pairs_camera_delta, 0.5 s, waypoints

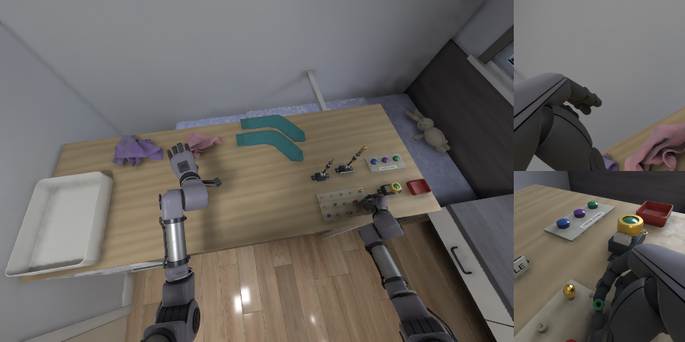R 492 133 887, -31 -8 95, 90 -34 27, 3, tips 15 33 109, 22 57 110, 5 44 74, -11 40 66, -27 38 59. L -262 -41 745, -30 -9 95, 31 93 18, 96, tips 15 12 123, 26 -105 124, 5 -106 125, -16 -106 122, -40 -102 103. Base. Camera 1673, 0 -43 -90

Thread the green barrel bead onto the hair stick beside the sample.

R: position x=-1 y=-9 z=-19 grip=-2 thumb thumb_x=+1 thumb_y=+7 thumb_z=-3 index index_x=+0 index_y=-7 index_z=-4 middle middle_x=+0 middle_y=+0 middle_z=-6 ring ring_x=+0 ring_y=+0 ring_z=-5 little little_x=+0 little_y=+0 little_z=-4 | base forward=+0 left=+0 turn_left=+0.0
